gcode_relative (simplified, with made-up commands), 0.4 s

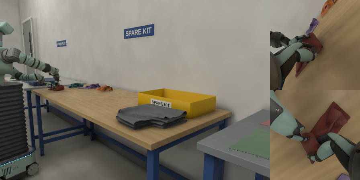R 523 -145 42, -14 -87 -47, 8 46 -88, 30, tips 13 18 104, 18 61 105, 3 60 105. L 441 -117 12, 19 -3 -98, -97 16 -20, 0, tips 28 -65 79, 22 -89 103, 5 -33 53. Base. Camera -671 -2087 349, 79 59 -16, 60 -80 0

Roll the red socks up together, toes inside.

T1 G91 G1 X0.0 Y0.0 Z0.0 A0.0 B0.0 C0.0 S11.7
T1 M100 (thumb) 1.6 13.8 -2.1
T1 M100 (index) -1.2 -5.9 -0.9
T1 M100 (middle) 0.0 -3.3 -1.0
T2 M100 (index) 2.0 -2.7 -0.2
